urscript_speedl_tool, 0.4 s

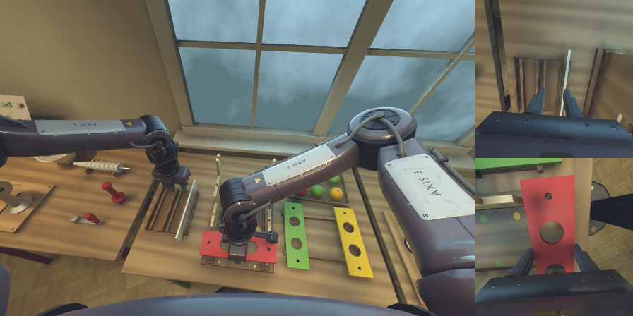R 5 632 160, 0 100 0, -10 0 -100, 73. L -218 605 354, 0 100 0, 99 0 -13, 36. Base. Head 0 50. Camera 726, 0 77 64, 100 0 0

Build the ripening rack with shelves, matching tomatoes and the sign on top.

speedl(in_tool([0.000, -0.002, 0.021, 0.00, 0.00, 0.00]), a=5) # right
rq_move(107) # right
speedl(in_tool([0.000, 0.000, 0.000, 0.00, 0.00, 0.00]), a=5) # left
rq_move(172) # left
set_base([0.000, 0.000, 0.000])
set_head([0.00, 0.00])
